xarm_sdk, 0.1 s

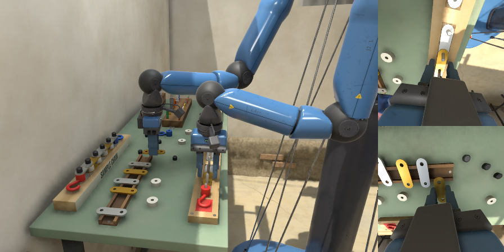R 542 -50 52, 0 0 -100, -10 -99 0, 24. L 389 97 45, 0 0 -100, -97 24 0, 33. Base. Camera 522 777 452, -11 -93 -36, -99 11 1
right.set_servo_cartesian([541.7, -50.2, 51.9, 180.0, -0.3, -5.8])
right.set_gripper_position(216)
left.set_servo_cartesian([389.2, 97.5, 45.1, -179.8, 0.2, -103.7])
left.set_gripper_position(297)
base.move(0.0, 0.0, 0.0)

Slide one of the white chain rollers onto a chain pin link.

right.set_servo_cartesian([507.3, -40.4, 62.6, 180.0, 0.0, 10.0])
right.set_gripper_position(2)
left.set_servo_cartesian([400.2, 103.2, 69.9, -179.8, 0.2, -99.1])
base.move(-0.1, 0.1, 0.0)
